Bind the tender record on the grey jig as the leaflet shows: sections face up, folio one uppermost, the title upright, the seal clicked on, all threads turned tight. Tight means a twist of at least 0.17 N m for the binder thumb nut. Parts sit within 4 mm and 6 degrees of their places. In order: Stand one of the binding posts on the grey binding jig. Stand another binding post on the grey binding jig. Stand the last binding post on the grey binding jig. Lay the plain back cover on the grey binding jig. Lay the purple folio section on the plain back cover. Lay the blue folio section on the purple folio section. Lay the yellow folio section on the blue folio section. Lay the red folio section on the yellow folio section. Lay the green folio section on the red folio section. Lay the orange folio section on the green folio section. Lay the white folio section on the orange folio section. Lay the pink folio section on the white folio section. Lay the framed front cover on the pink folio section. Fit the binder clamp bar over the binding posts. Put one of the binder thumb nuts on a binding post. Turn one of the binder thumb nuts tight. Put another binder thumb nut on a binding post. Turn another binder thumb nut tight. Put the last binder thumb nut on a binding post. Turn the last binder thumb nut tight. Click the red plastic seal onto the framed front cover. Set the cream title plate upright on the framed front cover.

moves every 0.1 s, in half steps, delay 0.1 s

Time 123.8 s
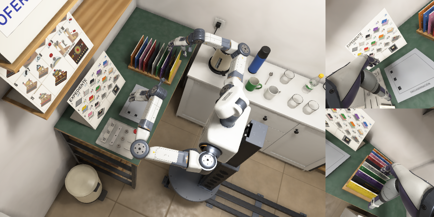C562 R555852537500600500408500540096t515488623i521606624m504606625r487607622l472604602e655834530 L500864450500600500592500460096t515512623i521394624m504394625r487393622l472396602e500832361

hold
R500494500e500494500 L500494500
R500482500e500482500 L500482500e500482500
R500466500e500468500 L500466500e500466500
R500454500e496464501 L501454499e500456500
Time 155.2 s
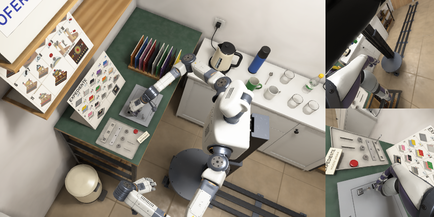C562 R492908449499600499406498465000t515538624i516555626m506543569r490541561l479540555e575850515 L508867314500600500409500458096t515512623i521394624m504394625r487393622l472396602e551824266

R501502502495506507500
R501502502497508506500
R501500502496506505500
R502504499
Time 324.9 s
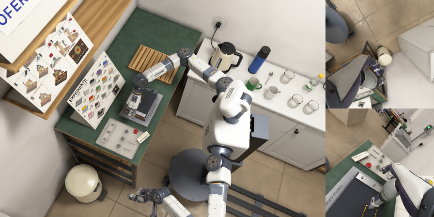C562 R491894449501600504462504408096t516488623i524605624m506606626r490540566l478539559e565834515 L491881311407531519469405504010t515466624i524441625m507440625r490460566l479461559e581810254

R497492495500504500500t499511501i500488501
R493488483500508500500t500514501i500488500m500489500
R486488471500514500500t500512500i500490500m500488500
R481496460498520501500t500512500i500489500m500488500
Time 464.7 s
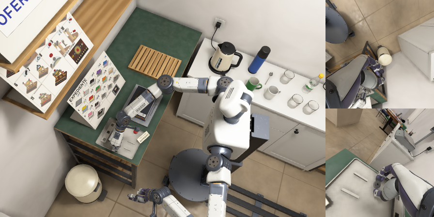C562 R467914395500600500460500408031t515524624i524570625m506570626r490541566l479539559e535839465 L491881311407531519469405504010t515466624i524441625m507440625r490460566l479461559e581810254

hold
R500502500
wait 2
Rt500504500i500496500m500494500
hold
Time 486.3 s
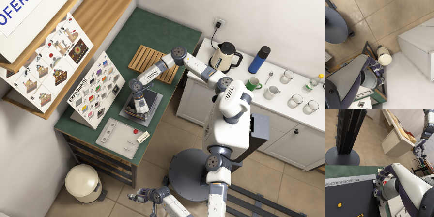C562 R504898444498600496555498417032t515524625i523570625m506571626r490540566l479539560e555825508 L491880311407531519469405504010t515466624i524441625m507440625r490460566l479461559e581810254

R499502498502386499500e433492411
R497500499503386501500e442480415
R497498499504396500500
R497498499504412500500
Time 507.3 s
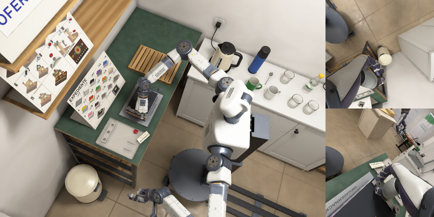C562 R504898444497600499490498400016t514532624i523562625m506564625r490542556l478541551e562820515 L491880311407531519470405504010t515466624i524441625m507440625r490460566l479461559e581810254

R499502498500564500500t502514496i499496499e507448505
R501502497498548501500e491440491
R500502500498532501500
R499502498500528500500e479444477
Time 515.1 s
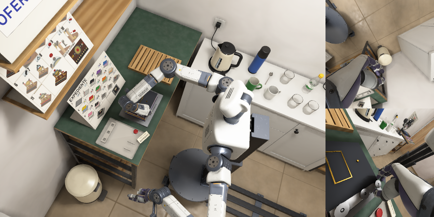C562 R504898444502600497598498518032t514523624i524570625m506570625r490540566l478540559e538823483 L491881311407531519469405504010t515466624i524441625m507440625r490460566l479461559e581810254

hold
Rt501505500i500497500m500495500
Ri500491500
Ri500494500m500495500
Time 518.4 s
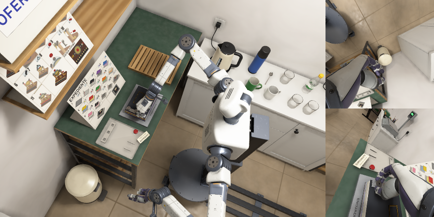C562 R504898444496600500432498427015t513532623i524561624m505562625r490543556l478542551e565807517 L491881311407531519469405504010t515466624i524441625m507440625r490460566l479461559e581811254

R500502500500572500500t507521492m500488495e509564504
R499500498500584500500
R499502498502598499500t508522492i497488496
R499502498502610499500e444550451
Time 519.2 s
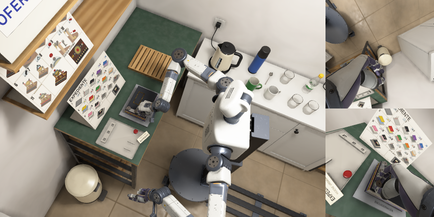C562 R504898443498600502413498549015t514532623i524561625m505562625r490543556l478542551e555831506 L491881311407531519469405504010t515466624i524441625m507440625r490460566l479461559e581810254

R500502500503598496500e450510429
R502502499501572497500t507522492e460486447
R502500499501538497500
R502500499501512497500
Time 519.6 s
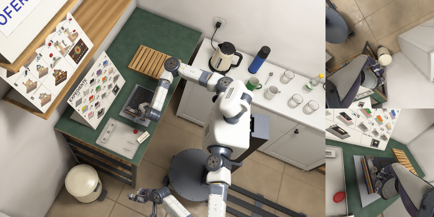C562 R504898443500600502467498595015t514532623i524561625m505563625r490543556l478542551e544834492 L491881311407531519469405504010t515466624i524441625m507440625r490460566l479461559e581810254

Rt508520493i497489496m500489495
hold
Rt504511497i499494498m500494498
Rt500501500i500499500m500499500
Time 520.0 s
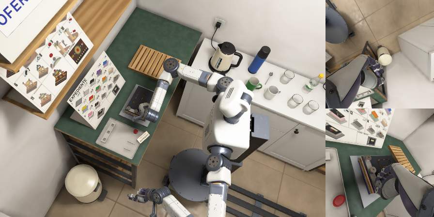C562 R504898443501600502469498595015t515532623i523562625m505562625r490543556l478542551e544834491 L491881311407531519469405504010t515466624i524441625m507440625r490460566l479461559e581810254

Rt499498500i501501500m500502500
Rt500496500i500503500m500504500
Rt500493500i500506500m500506500r500499502l500499501
Rt501494500i499507500m501507500r500499504
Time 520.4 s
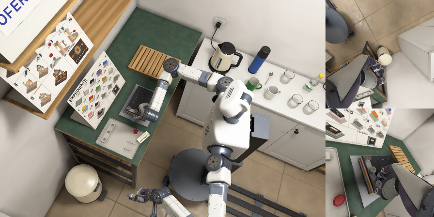C562 R504898443501600502469498595020t514530624i525564625m505565625r490543556l478542551e544834491 L491881311407531519469405504010t515466624i524441625m507440625r490460566l479461559e581810254

Ri499506500m501504500l501498505
Ri500502500m501501500r500499506l501499504
R500500500500492500500t501499501r500500504e497484504
R501498502500474500500i500499500m500499500r500501503l500500502e497460511
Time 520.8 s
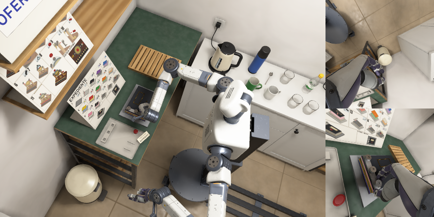C562 R504898443502600502469498595032t515524624i524571625m506571625r490541561l479540555e544834491 L491881311407531519469405504010t515466624i524441625m507440625r490460566l479461559e581810254

R501496502500448500500r500500502
R501498502500414500500l500500502e526454552
R504500503500392500500
R504498503500384500500r500499501l500500502
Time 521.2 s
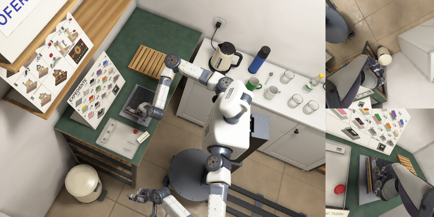C562 R504898443500600503427498569032t515523625i524570625m506570625r490541564l478540558e549823501 L491881311407531519469405504010t515466624i524441625m507440625r490460566l479461559e581810254

R504498503500382500500
R503500501498382501500r500499501e573462572
R501500502498384501500r500500501
R501500502498388501500e540438531
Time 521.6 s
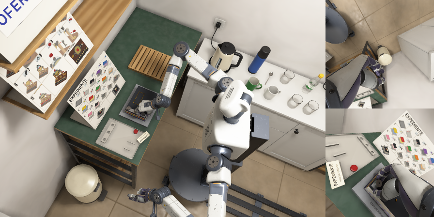C562 R505898443498600503401499488032t515523625i524570625m506570625r490540566l478539559e563815516 L491881311407531519469405504010t515466624i524441625m507440625r490460566l479461559e581811254

R499498503498402501500
R495496503498438501500
R494496501498470501500
R498500501497482499500
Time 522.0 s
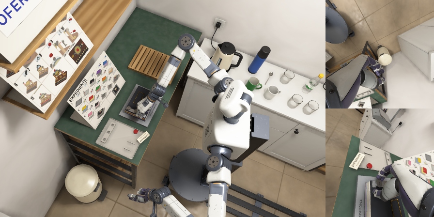C562 R505898444497600501423498436032t515523625i524570625m506570625r490540566l478540559e563803515 L491880311407531519469405504010t515466624i524441625m507440625r490460566l479461559e581811254

R501500502500484500500
R501500502500484500500
R500500500499482498500e481466474
R497500499500482500500e484478479
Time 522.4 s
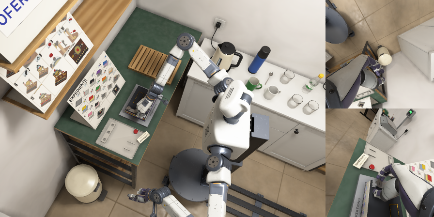C562 R505898444497600500434498425032t515523625i524570625m506570625r490540566l478540559e558794509 L491880311407531519469405504010t515466624i524441625m507440625r490460566l479461559e581811254

R496500502501484502500e494496494
R499500503501484502500e506520511
R501500502500484500500e515536524
R502500499499482498500
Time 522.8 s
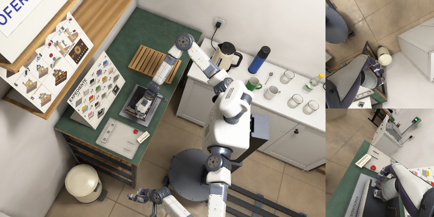C562 R504898444496600500442498418032t515523625i524570625m506570625r490540566l478540559e558795510 L491881311407531519469405504010t515466624i524441625m507440625r490460566l479461559e581810254

R500500500500482500500
R500500500500482500500
R500500500500466500500e513550516
R499500503500444500500
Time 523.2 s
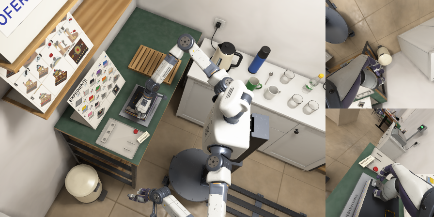C562 R504898444496600500457498410032t515523625i524570625m506570625r490540566l478540559e563808516 L491881311407531519469405504010t515466624i524441625m507440625r490460566l479461559e581811254

R499500503498442501500
R500500500498466501500
hold
hold
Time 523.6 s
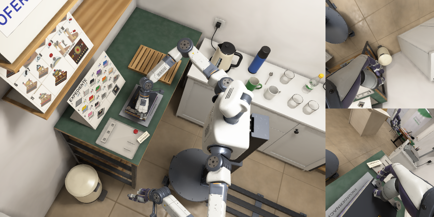C562 R504898444497600498487497401032t515523625i524570625m506570625r490540566l478540559e563816516 L491880311407531519469405504010t515466624i524441625m507440625r490460566l479461559e581811254

R500500500
hold
hold
R499502503
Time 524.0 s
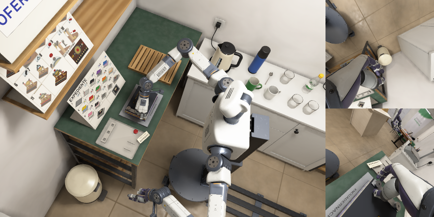C562 R504898444497600498487497401032t515523625i524570625m506570625r490540566l478540559e563816516 L491881311407531519469405504010t515466624i524441625m507440625r490460566l479461559e581811254

hold
R498500501
hold
hold
R502500499t500505500i500497500m500497500
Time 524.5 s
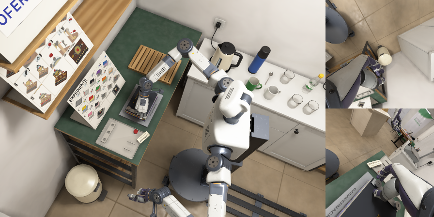C562 R504898444497600498487497401032t515523625i524570625m506570625r490540566l478540559e563816516 L491881311407531519469405504010t515466624i524441625m507440625r490460566l479461559e581811254

R501500497t500506500i500496500m500495500
R501500497t500506500i500496500m500495500
Rt500505500i500496500m500495500
R502502499t500504500i500496500m500495500
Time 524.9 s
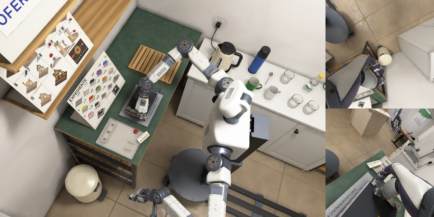C562 R504898444496600498487497401021t515529625i524565625m506565625r490540566l478540559e563816516 L491881311407531519469405504010t515466624i524441625m507440625r490460566l479461559e581811254

R500502500500504500500t500500499i500495500
R500502500502526499500t501516495i499494498m500493497r500500499l501500499
R500502500502548499500t503530488i498489496m499487494r500500497l501500497e504456503
R500500500500542500500t504534485i498487495m499484492
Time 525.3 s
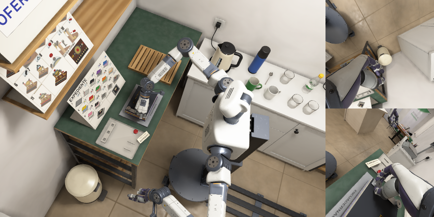C562 R504898444497600499474498403017t515531624i523561625m506563625r490540565l479540559e563814516 L491881311407531519469405504010t515466624i524441625m507440625r490460566l479461559e581811254

R500500500498526501500t505529488i498490496m499485493r500500497l501500497
R499500498500516500500i498490496m500484492r500500497
R497500499500514500500r500500497l500500498
R497500499500514500500t508526490i499492497m499484493r500500497l500500498
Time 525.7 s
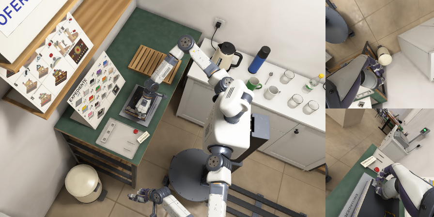C562 R505898444497600499456498410015t512532624i523560624m507564625r490540561l479540555e563807516 L491881311407531519469405504010t515466624i524441625m507440625r490460566l479461559e581810254

R497500499500514500500t508524491i499493498m498485494r500500497l500500498e487466484
R497500499500514500500t508523492i499494498m498486494l500501498
R499500498500514500500t508522492r500501498l500501498
R499500498500514500500t507520493i498494498m500487495
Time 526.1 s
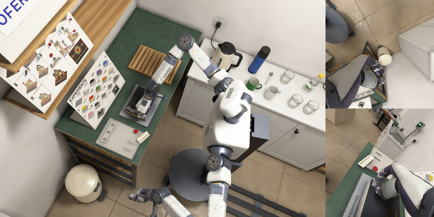C562 R505898444496600499447498415015t513532624i524560624m506564625r490540558l479540553e561801513 L491881311407531519469405504010t515466624i524441625m507440625r490460566l479461559e581810254

R502500499502514499500m500488495l500501499e478458469
R502500499502514499500r499501499l500501499e494480489
R501500497500514500500e508506510
R501500497497514499500t509520493r500501499
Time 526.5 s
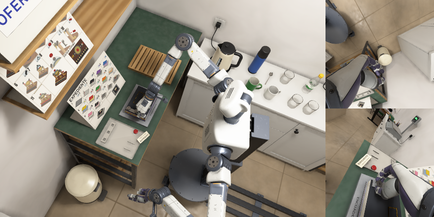C562 R505898444497600500439498421015t512532624i523560624m505564625r490541557l478542551e558794509 L491881311407531519469405504010t515466624i524441625m507440625r490460566l479461559e581810254

R500500500500516500500
R500500500500516500500
R500500500500516500500t509521493r499501499
R501500497500532500500
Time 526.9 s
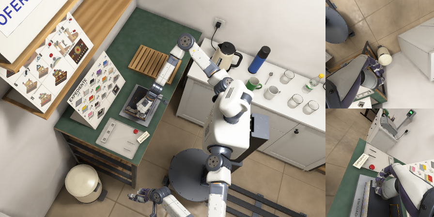C562 R505898444497600500431498428015t513532624i523561624m505564625r490542556l478542551e562801514 L491880311407531519469405504010t515466624i524441625m507440625r490460566l479461559e581810254

R501500497500562500500t509522492i499493497m500487494
R500500500500582500500e512578509
R498500501500596500500
R498500496500610500500t508522491i497491497m500485493r500501500e457556462
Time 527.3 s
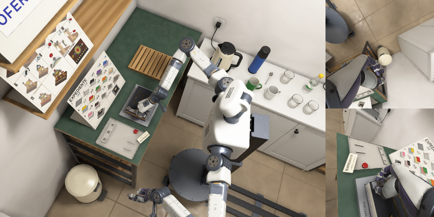C562 R505899444498600502406498467015t515533624i524561624m506564625r489542556l478542551e566816519 L491880311407531519469405504010t515466624i524441625m507440625r490460566l479461559e581810254

R499500498500616500500t507523491i497490497m500485493
R497500499500616500500t507524491m500484493e431546428
R497500499502616499500t507525490i498489496
R499500503504614498500t511525490i498491497e440542419
